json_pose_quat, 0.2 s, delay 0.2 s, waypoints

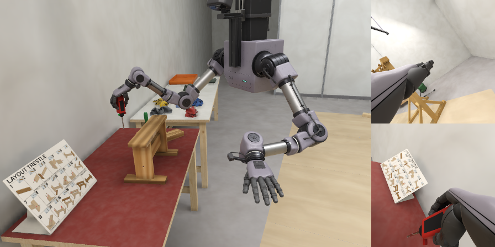R 665 -349 390, 7 -16 -99, 99 -9 9, 31, tips -8 20 121, 22 61 123, 5 70 125, -13 77 122, -32 64 109. L 436 609 269, 21 42 -88, -40 -79 -47, 29, tips 55 -104 74, 30 -143 97, 5 -153 102, -20 -145 97, -44 -122 85. Base. Camera 896 1153 801, -37 -86 -34, -91 41 -6
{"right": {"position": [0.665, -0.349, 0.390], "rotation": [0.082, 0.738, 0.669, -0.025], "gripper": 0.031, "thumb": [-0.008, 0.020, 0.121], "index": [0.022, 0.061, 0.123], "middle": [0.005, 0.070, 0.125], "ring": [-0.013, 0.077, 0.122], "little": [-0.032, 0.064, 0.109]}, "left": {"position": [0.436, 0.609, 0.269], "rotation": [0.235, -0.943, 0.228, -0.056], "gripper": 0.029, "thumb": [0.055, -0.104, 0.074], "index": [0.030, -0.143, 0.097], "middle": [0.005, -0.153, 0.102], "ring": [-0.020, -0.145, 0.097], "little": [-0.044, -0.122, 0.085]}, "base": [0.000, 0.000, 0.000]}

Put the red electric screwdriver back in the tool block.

{"right": {"position": [0.615, -0.436, 0.350], "rotation": [0.077, 0.801, 0.593, -0.035], "gripper": 0.016, "thumb": [0.009, 0.067, 0.104], "index": [0.020, 0.043, 0.115], "middle": [0.005, 0.056, 0.120], "ring": [-0.011, 0.069, 0.120], "little": [-0.031, 0.065, 0.109]}, "left": {"rotation": [0.235, -0.943, 0.227, -0.056], "index": [0.030, -0.143, 0.096]}}
